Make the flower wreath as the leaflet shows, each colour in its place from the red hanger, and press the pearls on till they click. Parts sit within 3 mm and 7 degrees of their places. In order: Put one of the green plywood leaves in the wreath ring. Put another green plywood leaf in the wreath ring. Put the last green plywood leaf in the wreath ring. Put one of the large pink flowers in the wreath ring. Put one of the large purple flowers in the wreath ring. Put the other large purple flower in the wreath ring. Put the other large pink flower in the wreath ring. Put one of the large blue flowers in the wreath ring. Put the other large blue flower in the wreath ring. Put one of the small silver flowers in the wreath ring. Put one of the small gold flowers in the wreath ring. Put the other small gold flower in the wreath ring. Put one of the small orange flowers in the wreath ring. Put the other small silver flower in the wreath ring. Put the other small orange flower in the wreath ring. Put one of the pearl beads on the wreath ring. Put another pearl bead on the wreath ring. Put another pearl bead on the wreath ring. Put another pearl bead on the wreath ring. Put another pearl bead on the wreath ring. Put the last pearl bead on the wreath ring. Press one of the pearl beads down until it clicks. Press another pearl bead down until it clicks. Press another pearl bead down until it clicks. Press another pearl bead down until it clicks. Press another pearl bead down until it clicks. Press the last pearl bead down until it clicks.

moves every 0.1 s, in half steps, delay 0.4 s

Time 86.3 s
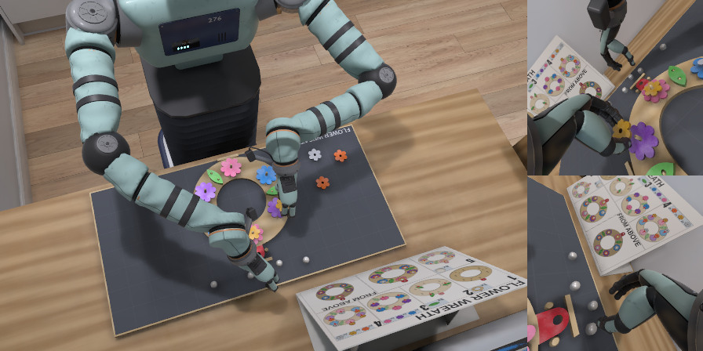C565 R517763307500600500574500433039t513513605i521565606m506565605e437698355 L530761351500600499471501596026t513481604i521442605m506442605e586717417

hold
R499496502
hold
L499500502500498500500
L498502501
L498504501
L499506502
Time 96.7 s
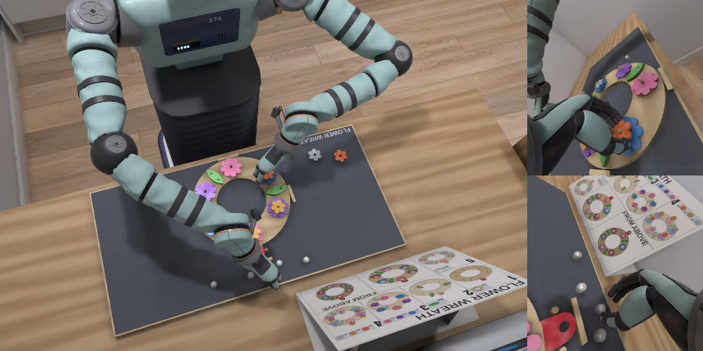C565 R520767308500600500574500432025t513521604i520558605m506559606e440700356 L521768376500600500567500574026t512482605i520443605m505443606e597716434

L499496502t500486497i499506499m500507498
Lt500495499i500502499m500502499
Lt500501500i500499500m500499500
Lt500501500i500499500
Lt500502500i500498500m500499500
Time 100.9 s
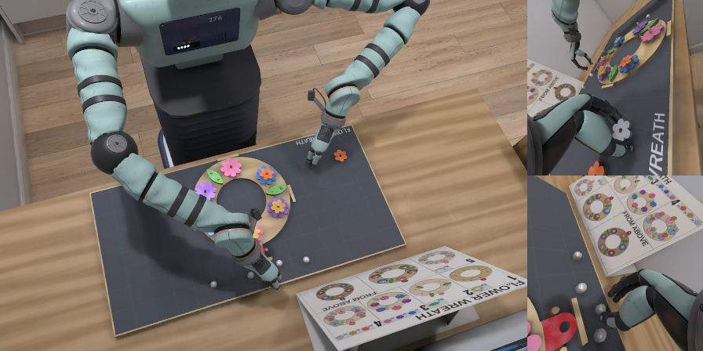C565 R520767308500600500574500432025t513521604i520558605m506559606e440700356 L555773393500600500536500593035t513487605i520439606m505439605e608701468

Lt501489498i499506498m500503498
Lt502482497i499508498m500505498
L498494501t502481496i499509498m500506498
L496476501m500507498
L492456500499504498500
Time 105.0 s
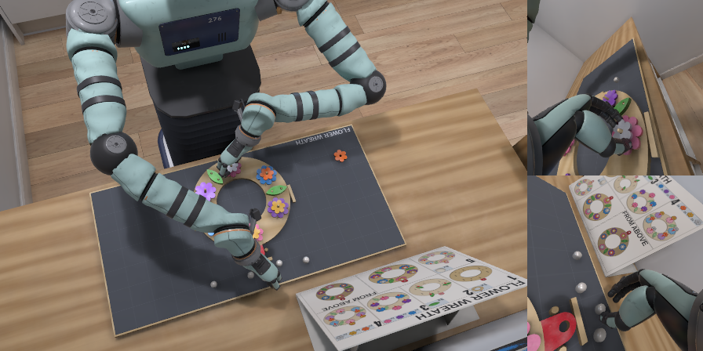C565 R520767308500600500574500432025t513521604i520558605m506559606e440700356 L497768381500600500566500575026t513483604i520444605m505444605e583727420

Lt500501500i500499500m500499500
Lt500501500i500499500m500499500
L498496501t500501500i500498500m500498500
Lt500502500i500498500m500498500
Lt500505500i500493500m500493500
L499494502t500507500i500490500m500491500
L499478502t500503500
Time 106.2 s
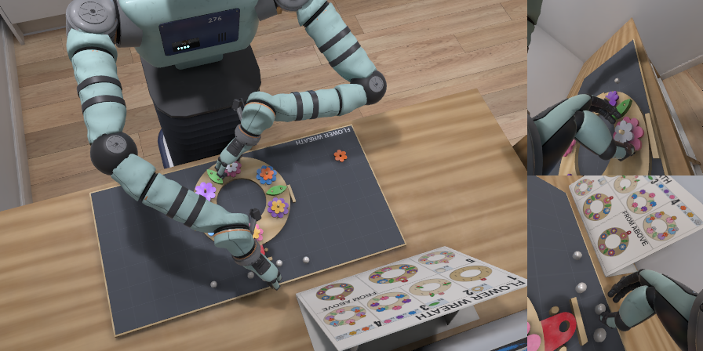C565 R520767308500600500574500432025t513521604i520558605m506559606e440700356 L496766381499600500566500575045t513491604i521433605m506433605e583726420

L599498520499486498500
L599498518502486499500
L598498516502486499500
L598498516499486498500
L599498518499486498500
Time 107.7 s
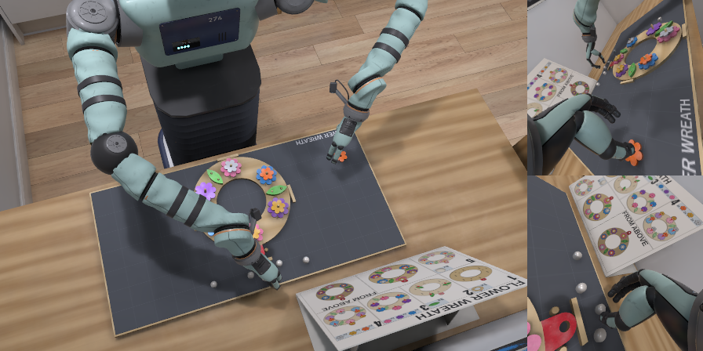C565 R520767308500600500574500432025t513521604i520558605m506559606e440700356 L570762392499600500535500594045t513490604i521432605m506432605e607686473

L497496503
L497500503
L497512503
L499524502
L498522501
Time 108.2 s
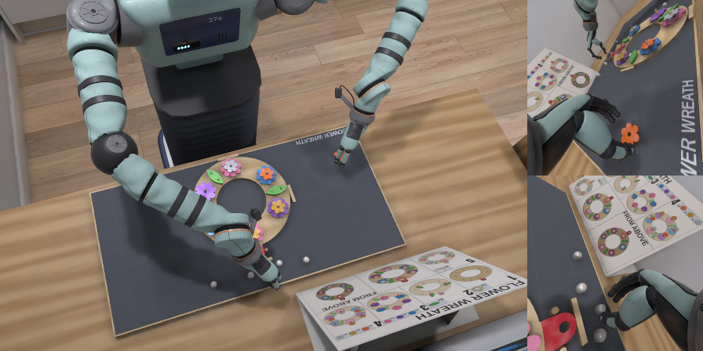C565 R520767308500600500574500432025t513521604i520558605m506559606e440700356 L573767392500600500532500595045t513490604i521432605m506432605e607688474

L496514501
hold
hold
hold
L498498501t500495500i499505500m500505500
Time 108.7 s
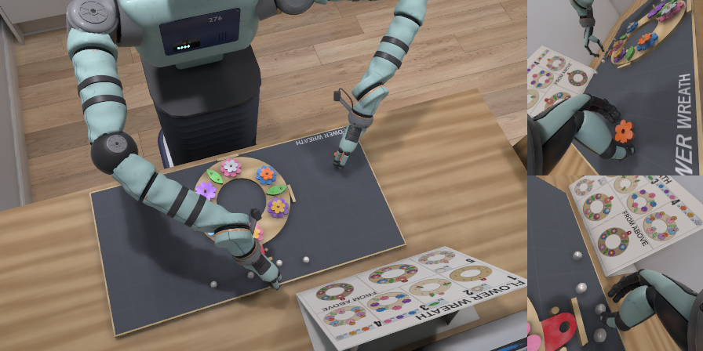C565 R520767308500600500574500432025t513521604i520558605m506559606e440700356 L573771393500600500532500595045t513490604i521432605m506432605e608692473

hold
Lt500495500i500505500m500505500
Lt500495500i500505500m500505500
Li500505500m500505500
Lt500495500i500505500m500505500
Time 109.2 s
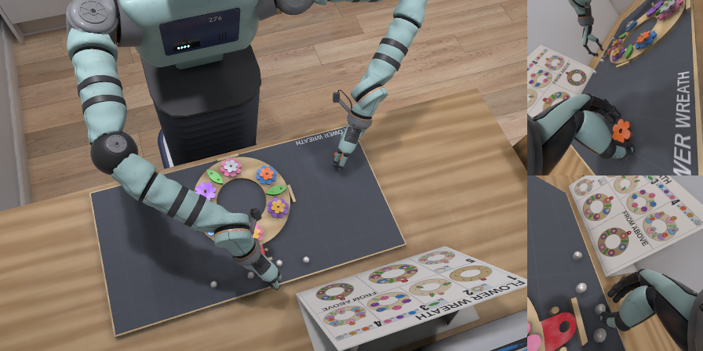C565 R520767308500600500574500432025t513521604i520558605m506559606e440700356 L573773393500600500532500595042t513489604i520434605m506435605e608693473

Lt500495500i500505500m500505500
Lt500494500i500505500m500505500
Lt500498500i500501500m500501500
Lt500492498i500502499m500502499
Lt501485497i499505499m499505498
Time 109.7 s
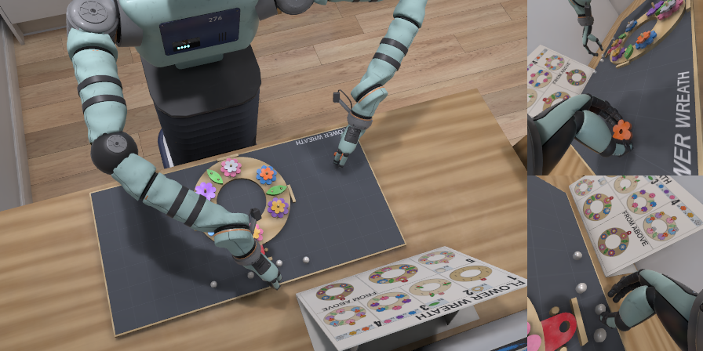C565 R520767308500600500574500432025t513521604i520558605m506559606e440700356 L573773393500600500532500595030t513485605i520442605m506442605e608693473

Lt501481496i499508498m499508497
L499488502
L499470502i499509498m500509497
L485452498500502500500
L466436491500508500500
L444442485500510500500
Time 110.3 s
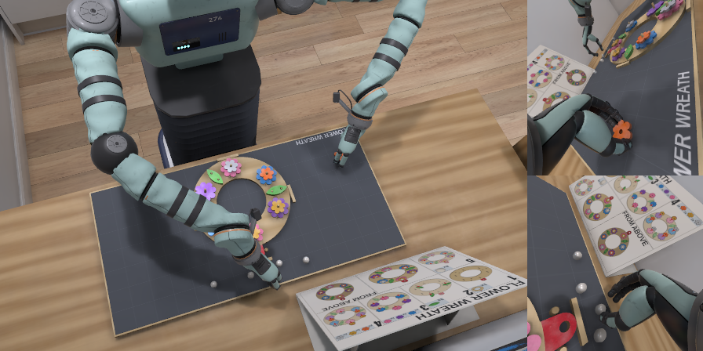C565 R520767308500600500574500432025t513521604i520558605m506559606e440700356 L573773393500600500532500595027t513483604i520443605m505443605e608693473

L423466476500510500500e504526457
L409486472500512500500
L402494470500512500500
L400496470501512502500
L402496472500512500500
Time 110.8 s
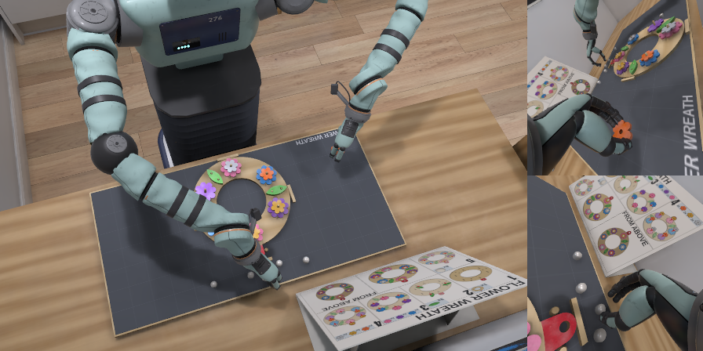C565 R520767308500600500574500432025t513521604i520558605m506559606e440700356 L569762391500600500535500594026t512483605i520444606m505443605e608688472

L402496472500512500500
L402496472498510501500
L402496472498510501500
L402496472500512500500
L402496472500512500500
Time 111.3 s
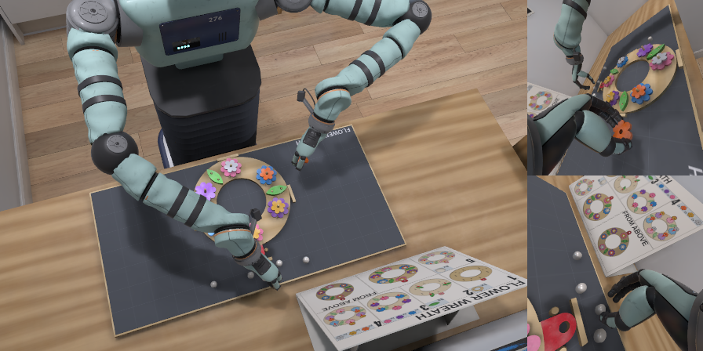C565 R520767308500600500574500432025t513521604i520558605m506559606e440700356 L541759382500600500546500589026t512483605i520444606m505443605e606704452

L402496472498512501500
L402496472498512501500
L404496471498510501500
L404498471499510502500
L404498471499512502500
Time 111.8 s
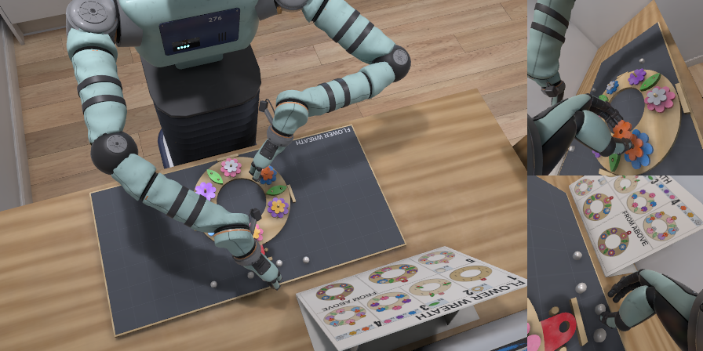C565 R520767308500600500574500432025t513521604i520558605m506559606e440700356 L514759374500600501556499583026t512483605i520444606m505443605e593716427

L419504477500510500500
L446514484500508500500
L473516491
L491508498
hold
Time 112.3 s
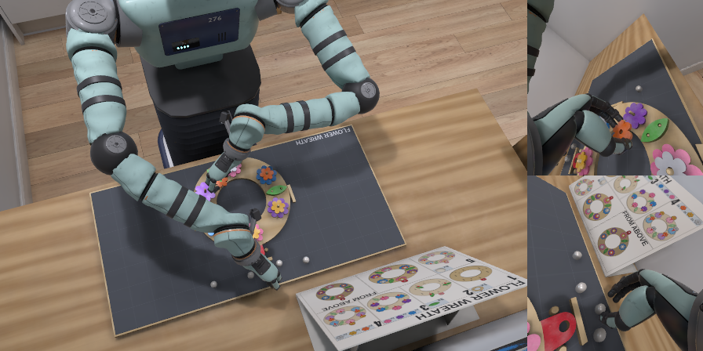C565 R520767308500600500574500432025t513521604i520558605m506559606e440700356 L488759365500600500564500577026t512483605i520444606m505443605e573720407

L501498504498500501500
hold
hold
hold
hold
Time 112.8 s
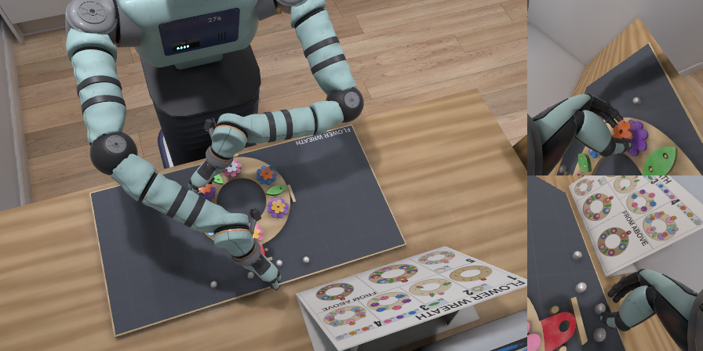C565 R520767308500600500574500432025t513521604i520558605m506559606e440700356 L480763363500600501567499574026t512483605i520444606m505443605e566722404

L502496501
Lt502482496i498509497
hold
hold
L499498502
L497500503
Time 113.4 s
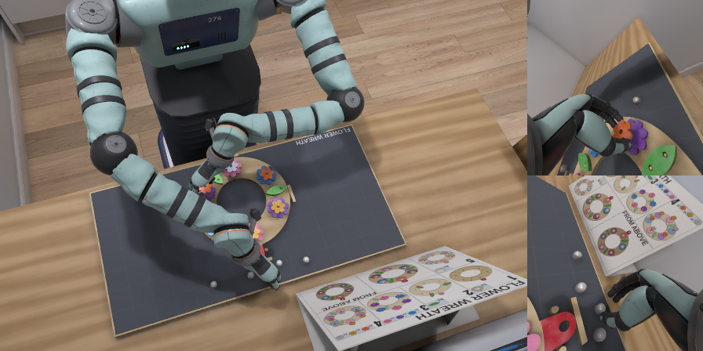C565 R520767308500600500574500432025t513521604i520558605m506559606e440700356 L480763363500600500567500574026t513483605i520444606m505443605e566722404

R499498502 L496502501
R499502502 L498504501
R499506502 L501506502
R499506502 L501506502
R499506504 L499506502
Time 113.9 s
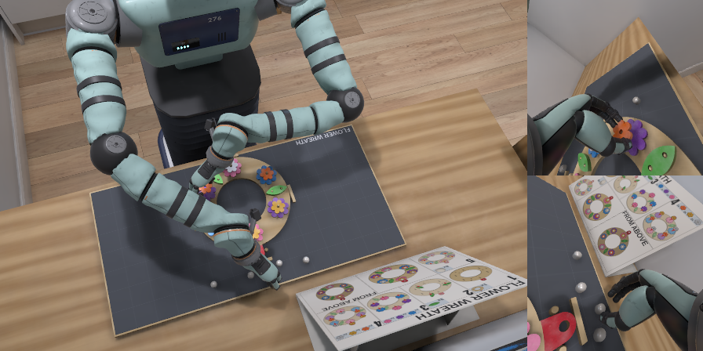C565 R520767308500600500574500432025t513521604i520558605m506559606e440700356 L480763363500600500567500574026t513483605i519444605m505444605e566722404

R497506505 L499508502
R497506503 L499508502
R499506502 L499506502
R499506502 L501506502
R499506502 L501506502
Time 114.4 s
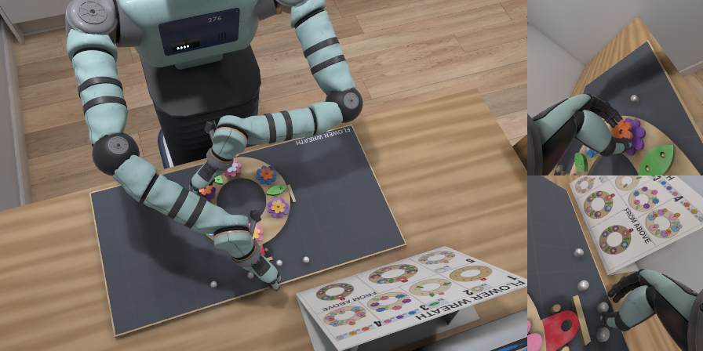C565 R520769308500600500574500432025t513520604i520558605m506559606e440701356 L480765363500600500567500574026t513483605i519444605m505444605e566724405

R499504504 L501504502
R499502504
hold
hold
hold
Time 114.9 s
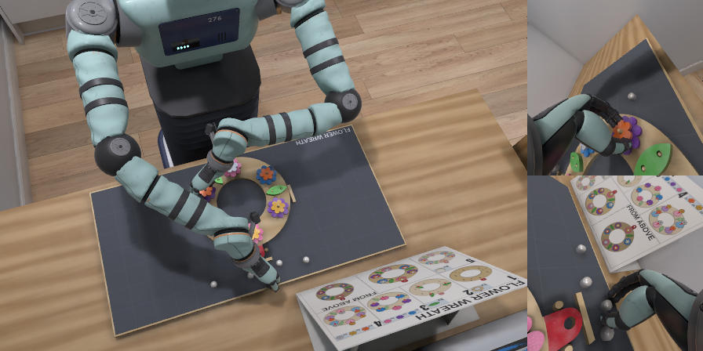C565 R520772308500600500574500432025t513520604i520558605m506559606e441703357 L480768363500600500567500574026t513483605i519444605m505444605e565725405

hold
R499496504m500500499 Lt500482496i500509498
R501496504
hold
R499496504
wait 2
Rt500504500i500496500m500496500 Lt501491499i499504499m500505499
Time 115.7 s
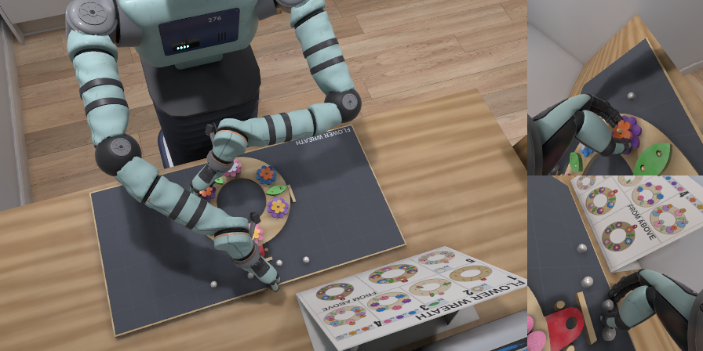C565 R520773308500600500574500432025t513520604i520558605m506558605e441704357 L480768363500600500567500574026t512483605i520444605m505444605e565726405

Lt501500500i500499500m500501500
Rt500504500i500496500 Lt500501500m500499500
Rt500504500i500496500m500496500 Lt500501500i500499500m500498500
Ri500496500 Lt500502500i500498500m500498500
Rt500503500i500496500m500496500 L499498502t500502500i500497500m500497500
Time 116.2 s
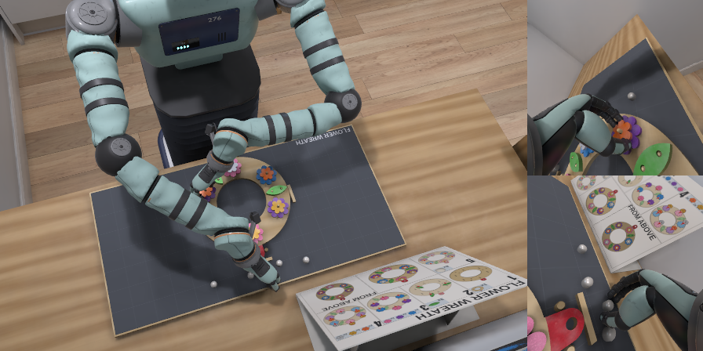C565 R520772308500600500574500432022t513522604i520556605m506557605e441703357 L480768363500600500567500574027t512483605i520443606m506443606e565726405

Rt500504500i500495500m500496500 Lt500505499i500493499m500493499
Rt500499500i499500500m500496500 Lt500503500i500494500
Rt500501500i500499500m500501500 Lt500501500
Rt501506498i500497499m500499499 Lt500498500m500499500
Rt501507498i500497499 Li499500500
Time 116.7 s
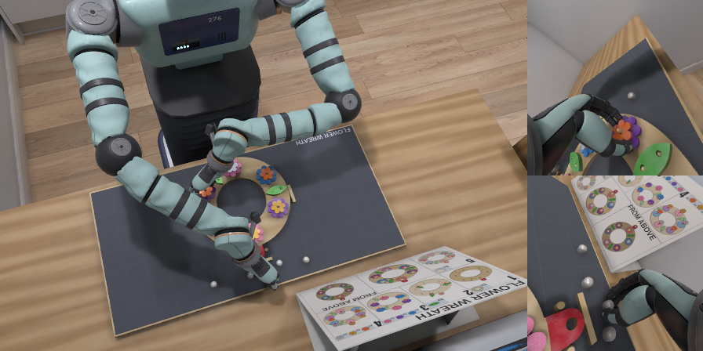C565 R520772308500600500574500432013t513526604i520551605m506552605e441703357 L480768363500600500567500574033t512486605i521440606m506441606e565726405

Rt500507498i499497499m500498499
L501486502
Rt500505499i499496499 L501468502
L519460501
L554462499
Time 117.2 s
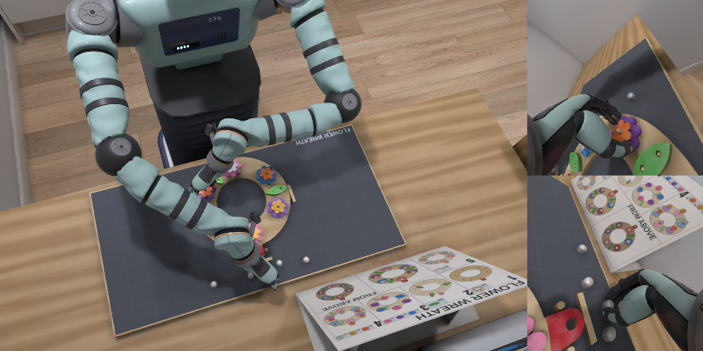C565 R520772308500600500574500432010t513528604i520550605m506551605e441703357 L480768363500600500567500574040t512487605i520435606m506435605e565726405

Rt501506499 L584470495
L595482492
R499486504t501506498m499497499 L601492490
R499468502 L602496486
R489448512 L601496482
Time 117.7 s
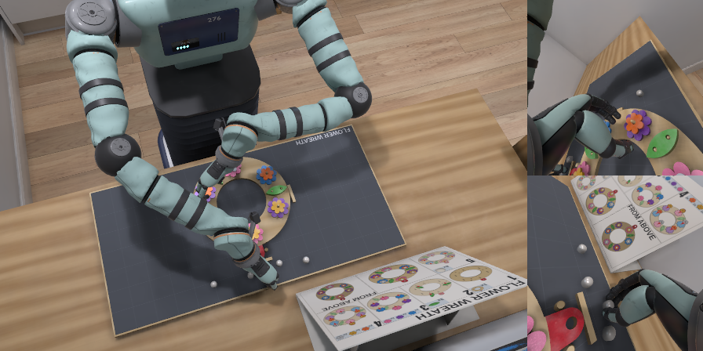C565 R520772308500600500574500432010t513527604i520550605m506550605e441703357 L488760362500600500567500574039t512487605i520435606m506435605e571721406

R473434529 L598498478
R453444547e435442483 L596498473
R433468565 L595496467
R423486574 L590498458
R422494576 L584498445
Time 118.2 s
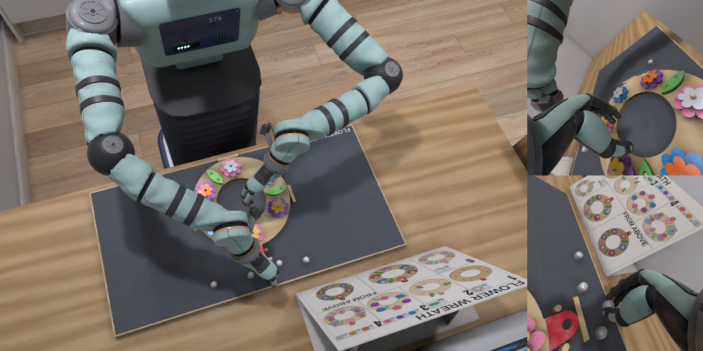C565 R519765310500600500574500432009t513528604i520550606m505550604e438699356 L516759358500600500567500574039t512487605i520435606m506435605e589714419

R422500578 L568498431
R422502578 L547498418
R432506567 L524498408
R453518547 L495498402
R474520526 L478504417
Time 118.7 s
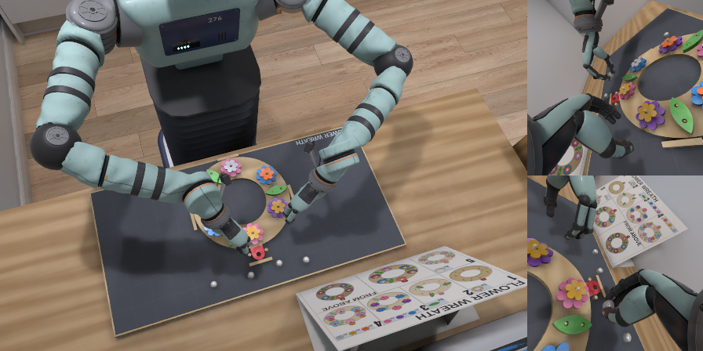C565 R501759327501600499574499432009t513528604i520550606m505550604e416688353 L541759345500600500567500574039t512487605i520435606m506435605e594710425

R489510512 L478516446
L484516473498500499500
L491506492
Rt500506499m501499500
hold
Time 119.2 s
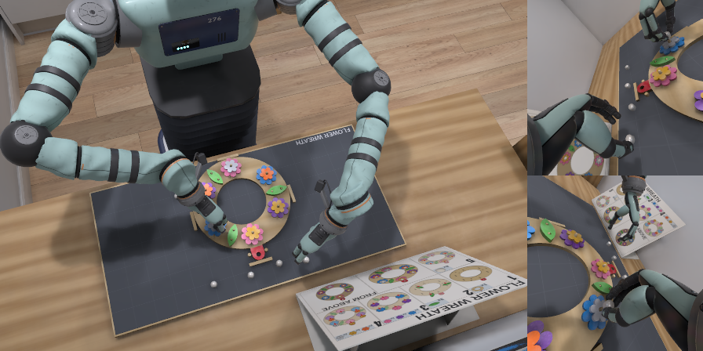C565 R488762340500600500574499432009t513528604i520550606m505550604e402689355 L544761321499600501567500574039t512487605i520435606m506435605e580712409

hold
hold
hold
hold
R500498500
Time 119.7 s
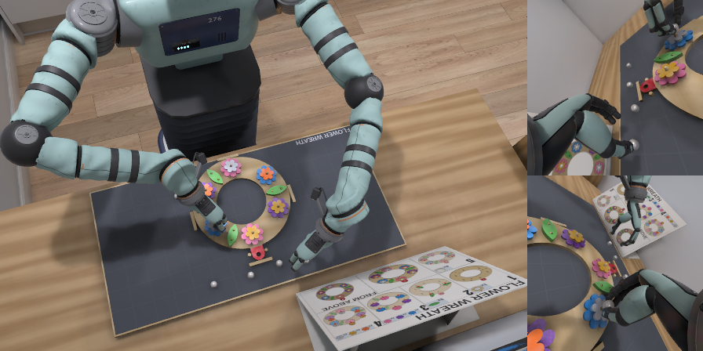C565 R488762340500600500574500432010t513528604i520550606m506550605e402689355 L543763319500600500567500574039t512487605i520435606m506435605e575713406

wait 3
R499498502
R497500503
R497502503
R499506502
R501508502
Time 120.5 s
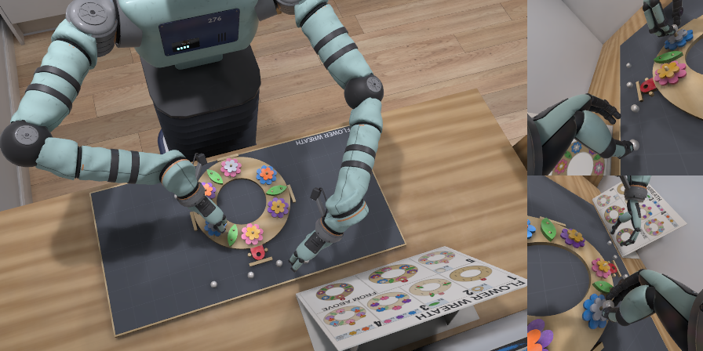C565 R488763340500600500574500432010t513528605i520550606m506550605e402689355 L543763319500600500567500574039t512487605i520435606m506435605e575713406

R501508502
R499506502
hold
hold
Rt500504499 L480500497t500497500i500503500m500502500
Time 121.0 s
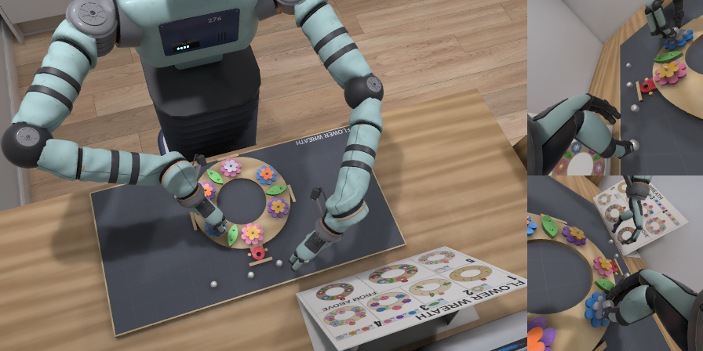C565 R488764340500600500574500432010t513528605i520550606m506550605e402691355 L542763319500600500567500574039t512487605i520435605m506435605e575713406

R501496502t500501500i500499500m500499500 L457502489t500495500i500505500m500505500
Rt500499500i500501500m500501500 L434504481i500505500
Rt500499500i500502500m500502500 L416508476t500496500i500504500m500505500
Rt500498500i500502500m500502500 L403508474t500497500m500501500
R499496502t500498500i500503500m500503500 L403506474t500499500m500501500
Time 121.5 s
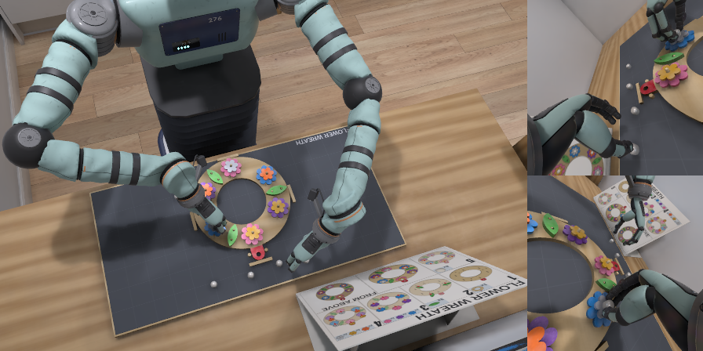C565 R488765340500600500574500432010t513528605i520550606m506550605e402692355 L540763318500600500567500574037t512485605i520436606m506436605e574713405

Rt500495500i500506500m500506500 L421506479t500498500i500502500m500501500
R499494502t500495500i500506500 L449508488t500499500i501500500
R501480502 L476504496
R501466498500498500500 L494498502i500499500
R494464473500494500500e497466503
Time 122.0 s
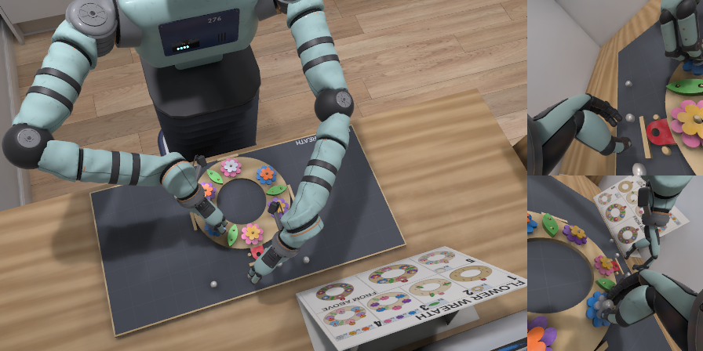C565 R488765340500600500574500432016t512525605i520553606m506554605e402692355 L516766311500600501567500574027t513481605i520441606m506441605e557714396

R484470442500490500500
R478482423500486500500
R476492415500484500500
R477494411500484500500
R477496411498484501500
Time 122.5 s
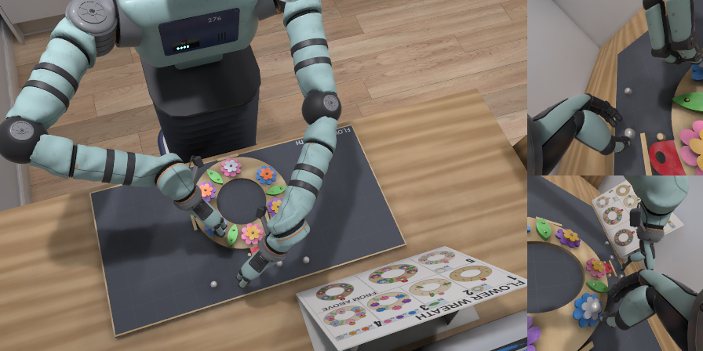C565 R487760337500600500575500434025t512521605i520559606m506558605e401687356 L511767309500600500567500574026t513480605i520441606m506442605e550714394

R475500413498484499500
R477506419498486501500
R484516442498488501500
R491524469498490501500
R495516491
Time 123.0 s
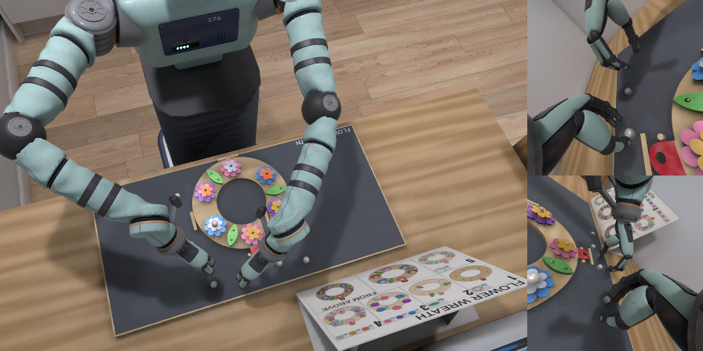C565 R480758311500600500585500447025t512520605i520559606m506558605e401684356 L511767309500600500567500574026t513480605i520441606m506442605e550713394

R501504502
hold
hold
hold
hold
